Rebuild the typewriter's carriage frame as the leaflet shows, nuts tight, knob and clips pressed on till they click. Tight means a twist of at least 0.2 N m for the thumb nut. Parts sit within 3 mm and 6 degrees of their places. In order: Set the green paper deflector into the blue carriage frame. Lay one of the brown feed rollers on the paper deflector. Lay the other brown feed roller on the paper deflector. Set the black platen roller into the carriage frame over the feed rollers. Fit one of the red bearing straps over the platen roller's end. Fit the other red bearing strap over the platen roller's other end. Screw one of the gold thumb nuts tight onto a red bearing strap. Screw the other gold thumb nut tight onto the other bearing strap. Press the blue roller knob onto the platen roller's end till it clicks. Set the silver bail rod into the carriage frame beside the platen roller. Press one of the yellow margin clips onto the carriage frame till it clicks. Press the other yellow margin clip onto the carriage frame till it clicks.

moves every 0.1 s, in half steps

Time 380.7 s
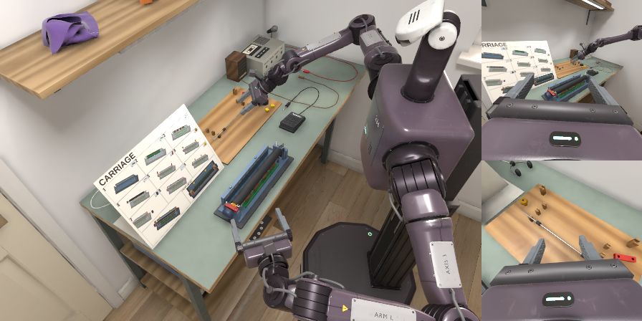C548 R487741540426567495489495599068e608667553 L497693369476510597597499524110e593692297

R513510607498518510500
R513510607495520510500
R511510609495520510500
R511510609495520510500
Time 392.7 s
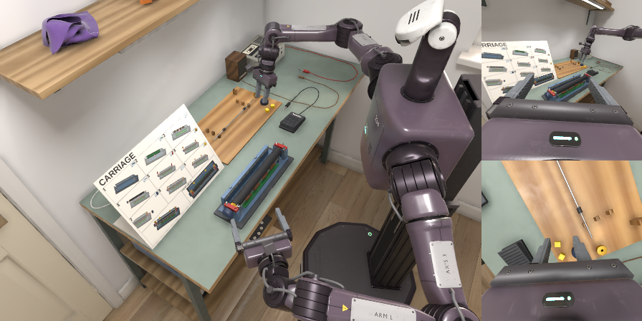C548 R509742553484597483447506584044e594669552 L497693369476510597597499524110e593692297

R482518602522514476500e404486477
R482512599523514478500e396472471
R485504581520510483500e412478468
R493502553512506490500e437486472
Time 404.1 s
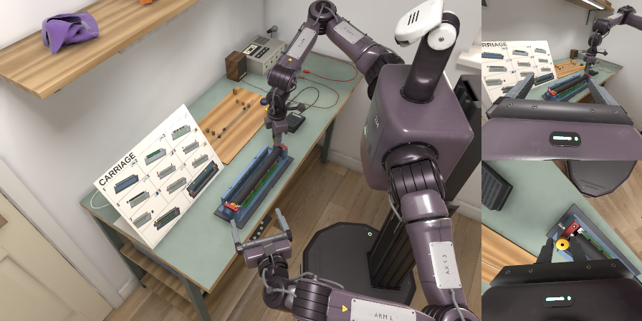C548 R521739481500600500521500402033e563644536 L497693369476510597597499524110e593692297

R503500500498402501500e499488496
R501498502498402501500
R501498502500400500500
R501500502500400500500
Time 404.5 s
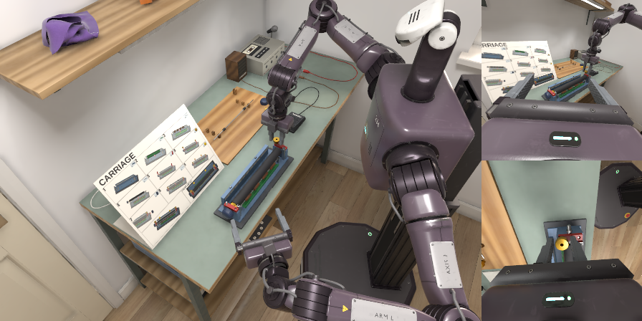C548 R521739481500600500588500452033e563641535 L497693369476509597597499524110e594692297

R501500502501402502500e499484493
R501498502501400502500
R503498500500400500500
R503500500500402500500e498486494
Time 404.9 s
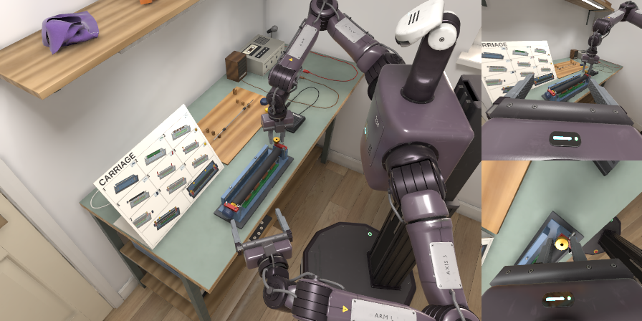C548 R521739481500600500597500526033e563639534 L497693369476510597597499524110e594692297

R503500503498402501500
R501498502498400501500e501506504
R504500502500400500500
R504500502500400500500
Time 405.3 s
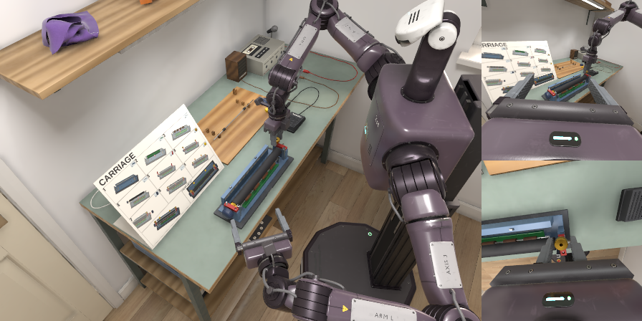C548 R521739481500600500552500585033e563638534 L497693369476510597597499524110e594692297

R501498502501400502500
R501498502501400502500e497504500
R503500500500402500500
R503500500498402501500
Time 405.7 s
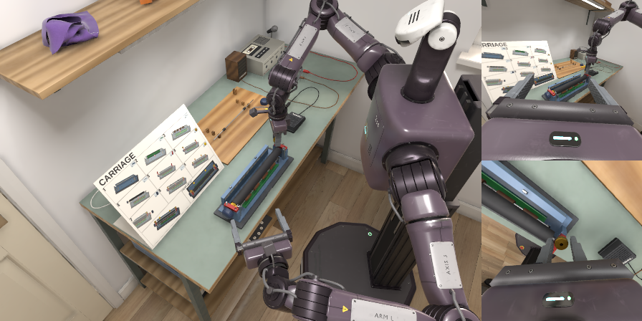C548 R521739481500600500479500598033e563638534 L497693369476510597597499524110e594692297

R501498502498400501500e500502500
R503498503500400500500
R501500502500402500500
R501500502500400500500
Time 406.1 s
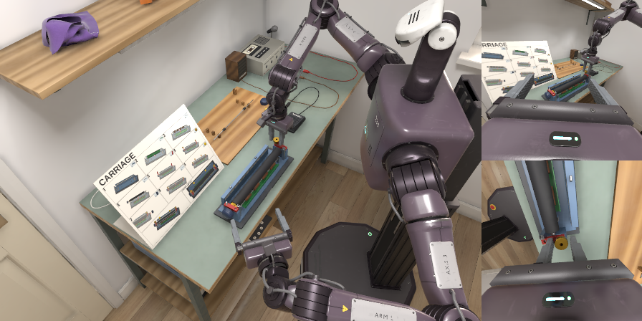C548 R521739481500600500423500564033e563637534 L497693369476510597597499524110e594692297

R504500502500400500500e497508503
R503498500500406500467
R503500503500426500500
R501500502498450501500
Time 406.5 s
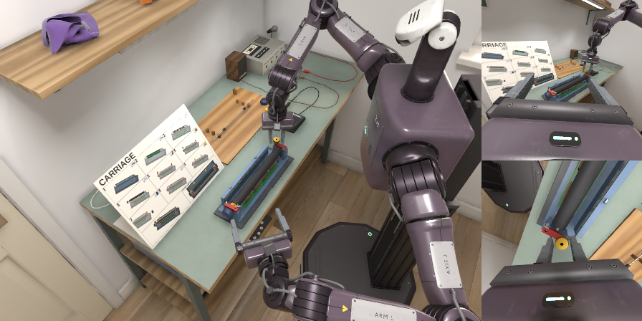C548 R521739481501600500400501496033e563637534 L497693369476510597597499524110e594692297

R501498502498476501500
R501498502500492500500
hold
hold
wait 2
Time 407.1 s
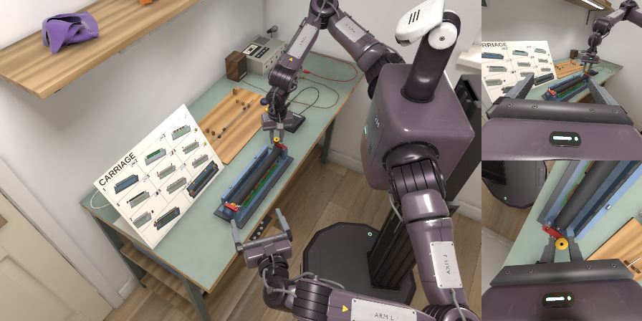C548 R521739481500600500401500489025e563637534 L497693369476510597597499524110e594692297

R503500500500518500500
R503500500500540500500
R503500500500566500500
R501500502500588500500
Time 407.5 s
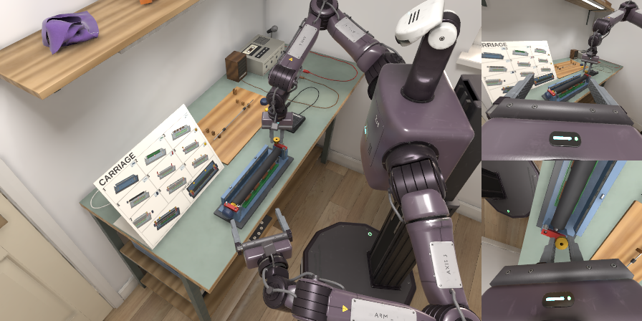C548 R521739481500600500402500518025e563639535 L497693369476510597597499524110e594692297

R501500502500598500500e497508500
R501500502500598500500
R501500502500598500500
R501500502499600498500
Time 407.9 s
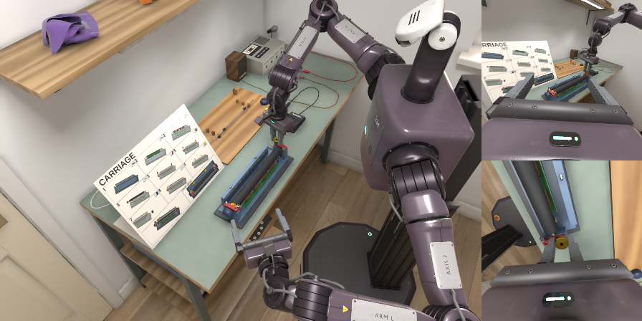C548 R522739481500600500441500580025e563641536 L497693369476509597597499524110e594692297

R501500502499600498500
R501500502500600500500e497510503
R500500503500600500500
R500500503499600498500
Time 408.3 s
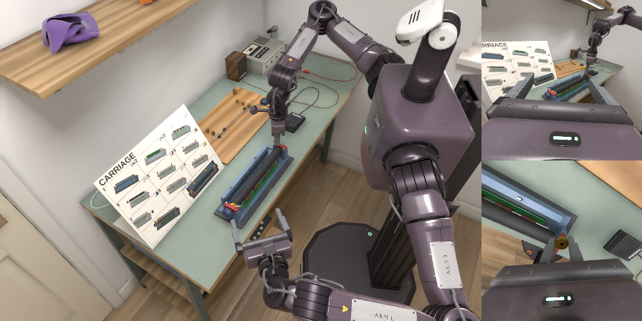C548 R522739481500600500513500599025e563644536 L497693369476509597597500524110e594692297

R500500503500600500500e500508503
R500500503500600500500
R500500503500600500500e499494498
R501500504500600500500e499488496
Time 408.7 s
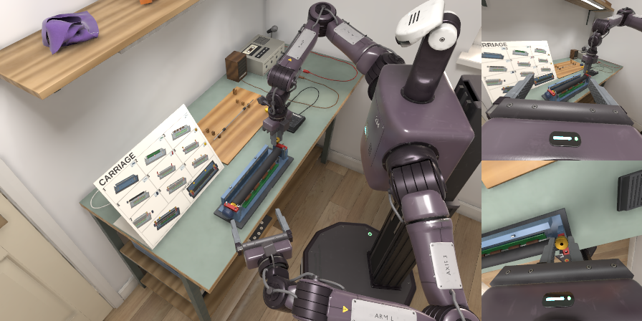C548 R521739481500600500578500562025e563645537 L497693369476509597597499524110e593692297

R501500504500598500500
R501500504500598500500
R501500504500600500500e498504501
R501500504500600500500e498486494
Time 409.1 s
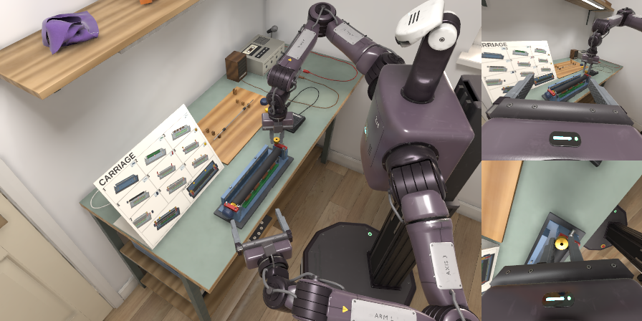C548 R521739481500600500600500491025e563646537 L497693369476509597597499524110e593692297

R501500504500600500500
R502500506500600500500e499502498
R504500505500600500500
R504500505500600500500e497496497
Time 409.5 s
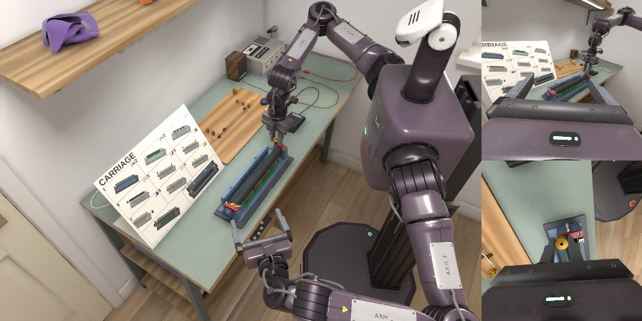C548 R521739481499600500566500425025e563646537 L497693368476509597597499524110e593692297

R504500505500600500500e497492497
R504500505500594500510
R504500505499574498508
R504500505499546498500e497502497
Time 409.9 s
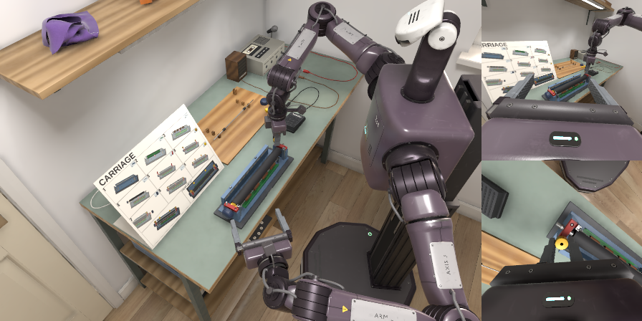C548 R521739481500600500504500400025e563646537 L497693369476509597597499524110e594692297

R503500503500508500500
R503500503500472500500
R504500502500436500500
R503498500500410500500e498488494
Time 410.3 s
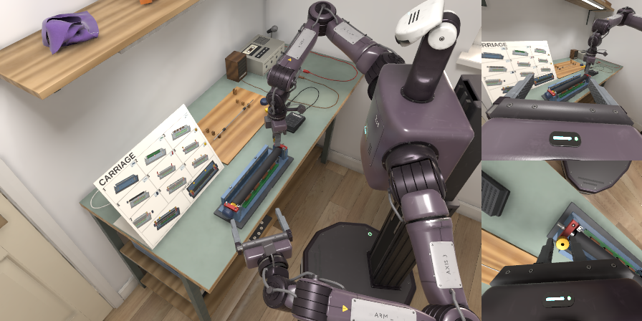C548 R521739481500600500521500402033e563645537 L497693369476510597597499524110e594692297

R503498500500402500500
R503498500500400500500
R503500500500400500500e498486494
R501500502501402502500
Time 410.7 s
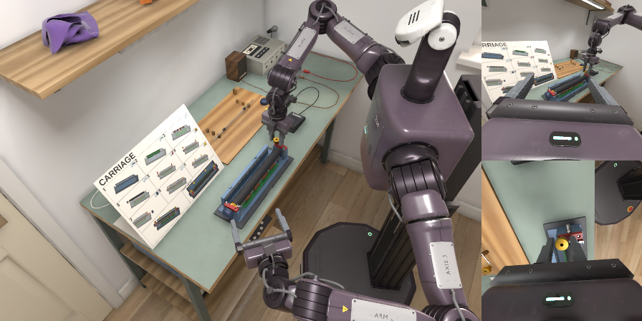C548 R521739481500600500583500444033e563642536 L497693369476509597597499524110e594692297

R501498502501402502500
R501498502500400500500e499486496
R503500503500400500500
R503500500498400501500e499486493
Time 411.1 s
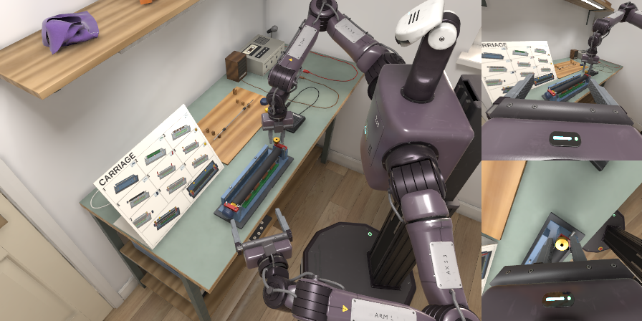C548 R521739481500600500599500516033e563640535 L497693369476509597597500524110e594692297

R503500500498400501500
R501498502500402500500
R501498502500402500500e497504500
R501498502500400500500
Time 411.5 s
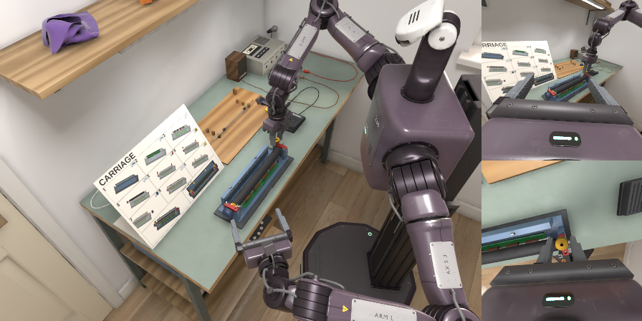C548 R521739481500600500560500580033e563638534 L497693369476509597597499524110e594692297

R504500502500400500500
R503500500500400503500e499500498
R501498502500402503500e500506503
R503498503500402500500
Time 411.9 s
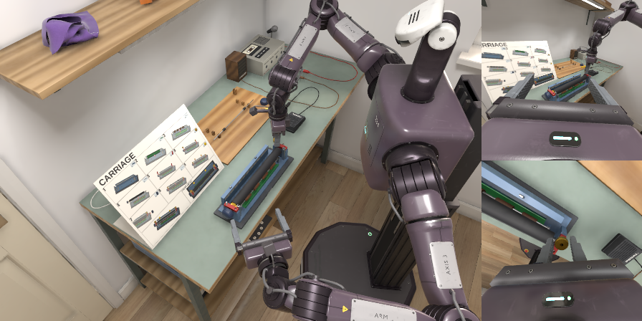C548 R521739481500600500488500599033e563638534 L497693369476509597597499524110e594692297

R501500502500400500500
R503500500500400500500e497500497
R503498500500400500500
R503498503500402500500
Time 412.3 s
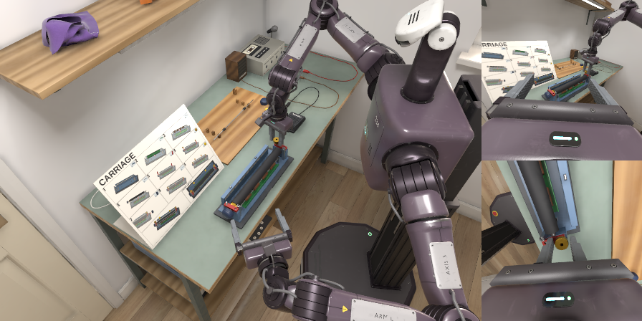C548 R521739481500600500422500563033e563637533 L497693369476510597597499524110e594692297

R503500503500402500500
R504500502500404500467e498510504
R501498502498424501500
R501500502500452500500
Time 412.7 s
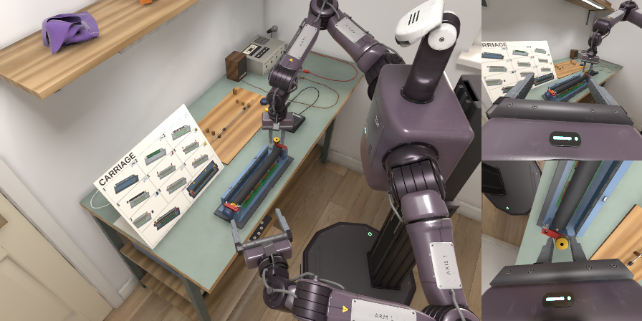C548 R521739481500600500400500500033e563638534 L497693369476509597597499524110e594692297

R501500502500476500500
hold
hold
hold
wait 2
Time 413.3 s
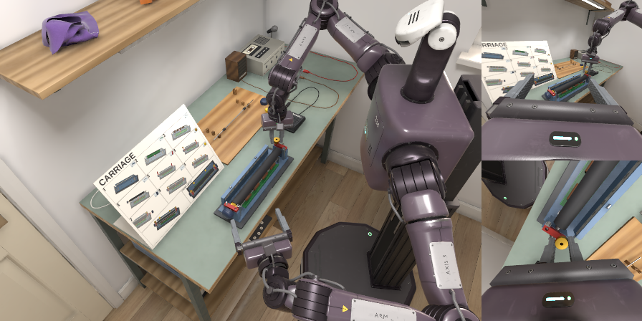C548 R521739481500600500401500489025e563638534 L497693369476510597597499524110e594692297

R503500500500518500500
R503500500500538500500
R503500500500564500500
R503500500500588500500
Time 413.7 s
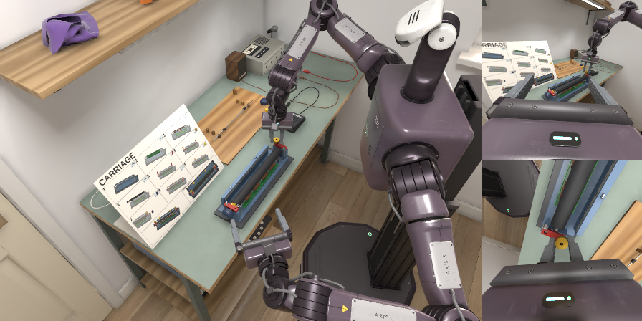C548 R521739481500600500402500518025e563639534 L497693369476510597597499524110e594692297

R503500500500598500500
R501500502500600500500
R500500500500600500500e497510503
R500500500500600500500
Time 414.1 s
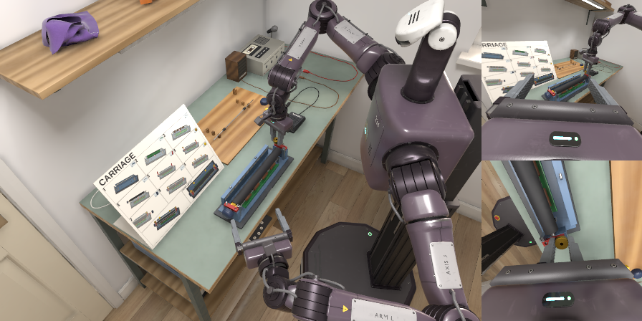C548 R522739481500600500441500581025e563643536 L497693369476509597597499524110e594692297

R500500500500598500500
R500500503500598500500e498506501
R500500503498600501500
R500500503500600500500
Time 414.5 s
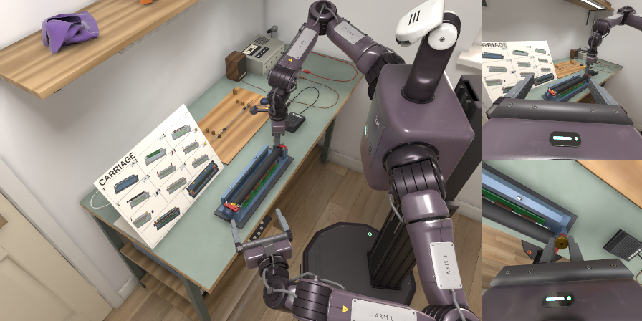C548 R522739481500600500513500599025e563645537 L497693368476509597597499524110e593692297

R500500503500600500500
R500500503498600501500e500490497
R500500503500600500500
R500500506500600500500
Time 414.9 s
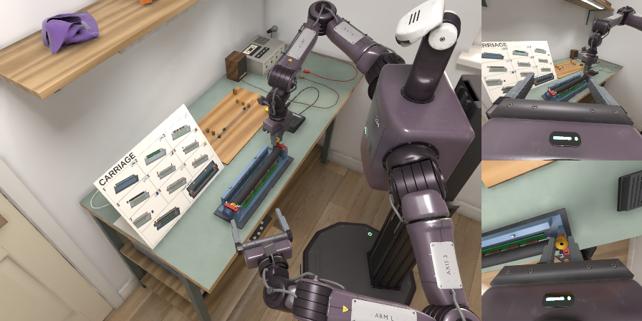C548 R522739481500600500578500563025e563645536 L497693368476509597597500524110e593692297

R500500506500600500500e500508503
R501500504500600500500e497498497
R501500504500600500500e498488494
R502500506500600500500
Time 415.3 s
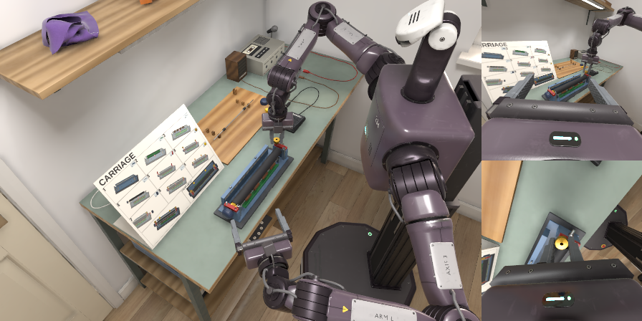C548 R521739481500600500600500491025e563645536 L497693369476510597597499524110e593692297

R502500506500600500500
R502500506500600500500e498506501
R502500506500600500500e496486493
R504500505500598500500
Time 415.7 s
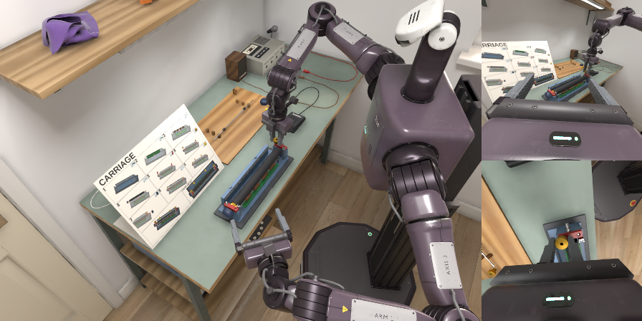C548 R521739481499600500566500425025e563645536 L497693369476509597597499524110e594692297

R504500505500598500500e497506500
R504500505499596498510
R504500505499576498508
R505500503500548500500e499500498
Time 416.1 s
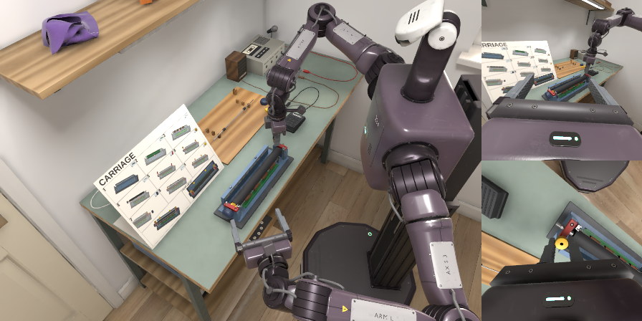C548 R521739481500600500503500400025e563647537 L497693369476509597597499524110e594692297

R505500503500508500500
R504498502500470500500
R501498502500436500500
R501500502500410500500
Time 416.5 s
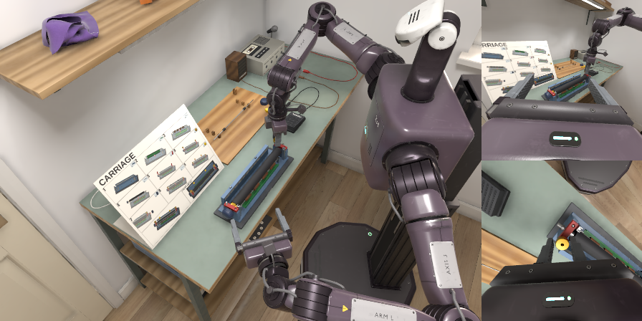C548 R521739481500600500521500402033e563646537 L497693369476510597597499524110e594692297

R501500502500402500500e498486494
R503498500500400500500
R503498500500400500500
R503500500500402500500e499488496
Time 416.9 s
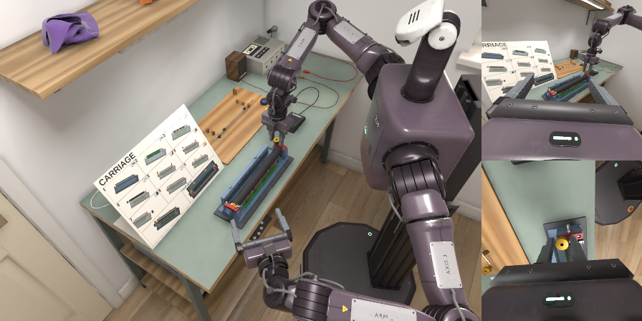C548 R521739481500600500583500444033e563643536 L497693369476509597597499524110e594692297

R501500502498402501500
R501498502500400500500
R503498503501400502500e498482491
R501500502500400503500
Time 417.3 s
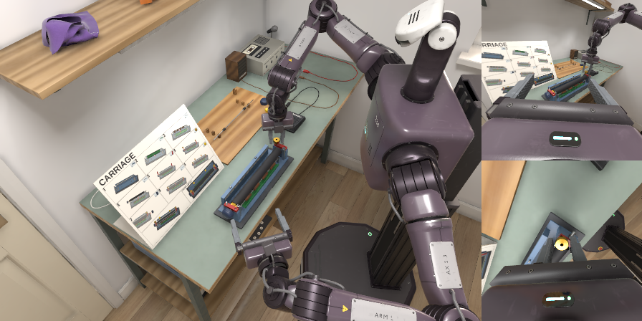C548 R521739481500600500599500517033e563640535 L497693369476510597597499524110e594692297

R503500500500400500500
R504498502500402500500
R501498502500402500500e498482491
R501500502500400500500e496496495
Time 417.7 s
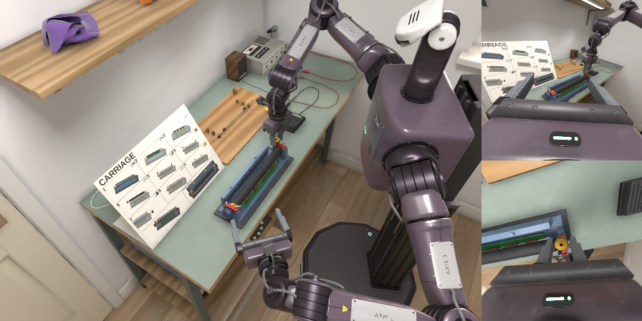C548 R521739481500600500560500580033e563637534 L497693369476510597597499524110e594692297

R501498502500400500500
R504500502498402501500
R501498502498402501500
R503500503500400500500e497508503
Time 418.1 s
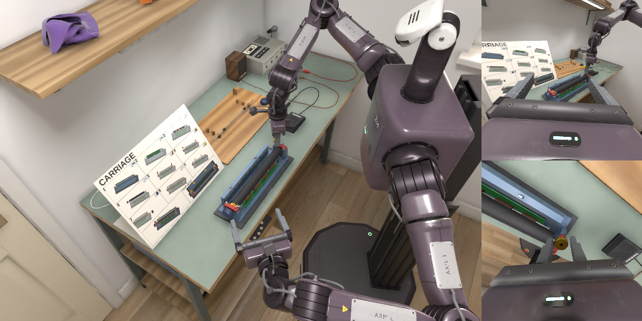C548 R521739481500600499498501600033e563637533 L497693369476510597597499524110e594692297

R503500500501400502500
R503500500500402500500
R501498502500400500500e499500498
R501498502498400501500
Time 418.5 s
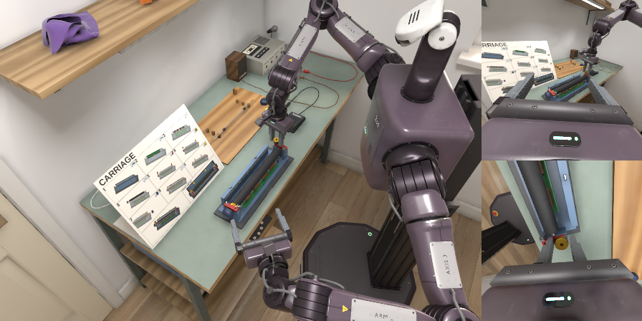C548 R521739481500600500422500563033e563638534 L497693369476509597597499524110e594692297

R503500503498402501500
R503498503500406500467
R503500500500426500500e495502497
R502500499500450500500e495518507
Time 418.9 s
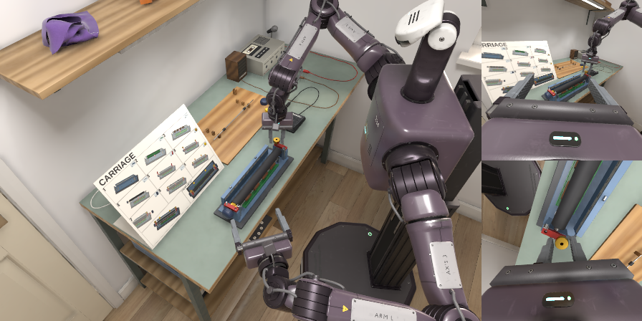C548 R521739481500600500400500500033e563637533 L497693369476509597597499524110e594692297

R501500502500474500500
hold
hold
hold
hold
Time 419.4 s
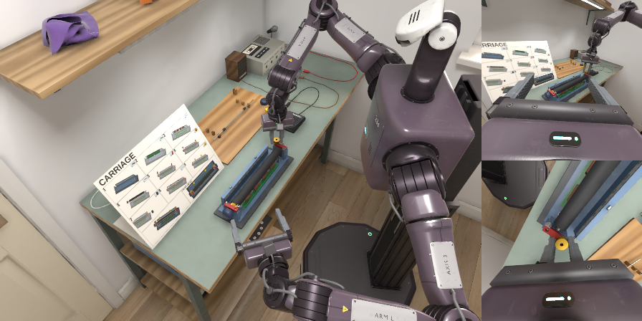C548 R521739481501600500401501489024e563639534 L497693369476509597597499524110e594692297

R503498503500518500500
R503498503500540500500
R503498503500566500500
R503498503500588500500
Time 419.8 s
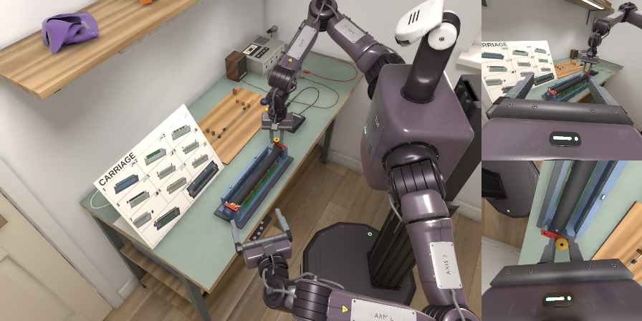C548 R521739481500600500402501518024e563640535 L497693369476510597597499524110e594692297

R503498503500598500500
R503498503500600500500e498508501
R503498503500600500500
R503498503500598500500
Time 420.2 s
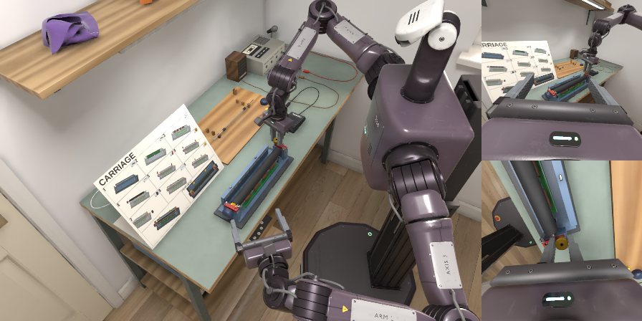C548 R521739481500600500441500581024e563643536 L497693369476509597597499524110e594692297

R503498503500598500500
R503498503500600500500e497508500
R503498503500600500500
R503498503499600498500
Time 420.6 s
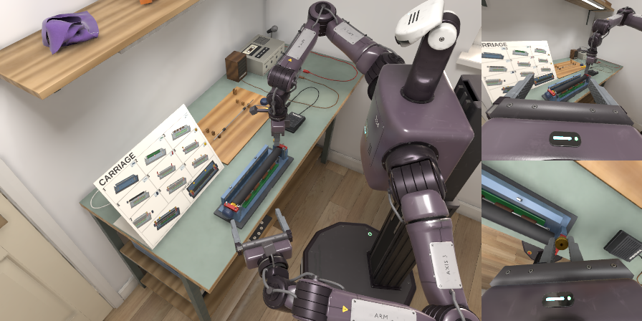C548 R521739481500600500513500599024e563646537 L497693369476509597597499524110e594692297

R503498503499600498500e497496497
R503498503500600500500e496486493
R503500503500598500500
R503500503500598500500
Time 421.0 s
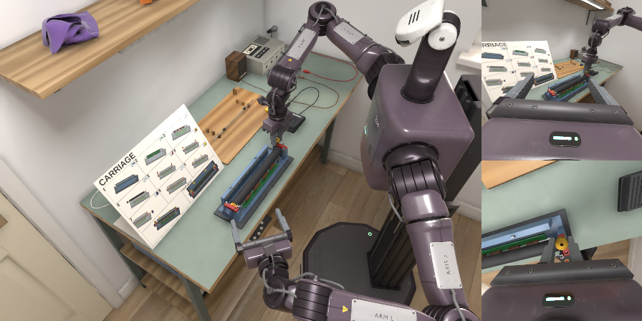C548 R521739481500600500572500570024e563646537 L497693369476509597597499524110e594692297

R503498503500600500500e497500497
R503498503500600500500e496486493
R503498503500600500500
R503498503500600500500e496504498
